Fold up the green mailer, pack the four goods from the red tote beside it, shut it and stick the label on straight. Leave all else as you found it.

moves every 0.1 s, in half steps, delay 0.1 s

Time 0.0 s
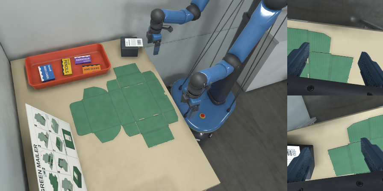C554 R542766534500600500532500405094e601731583 L585772430500600500532500405094e642734482

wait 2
Re503492502 Le502490501
R500502500e505482503 L500502500e504480505
Re506474506 Le506474506
Re506472506 Le506470506
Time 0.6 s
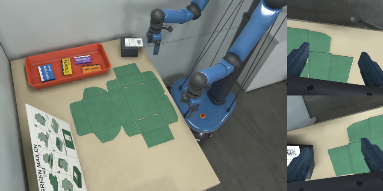C554 R542766534500600500532500405094e602729583 L585772430500600500532500405094e642732483

Re506470506 Le506470506
R502498501e507472504 L500498500e504470505
Re505476503 Le503476502
R500498500 L500498500
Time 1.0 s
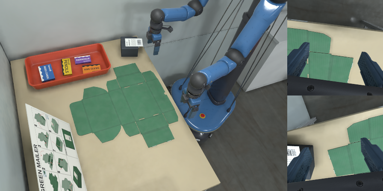C554 R542766534500600500532500405094e603723584 L585772430500600500532500405094e643726484

Re502494501 Le502494501
hold
hold
hold
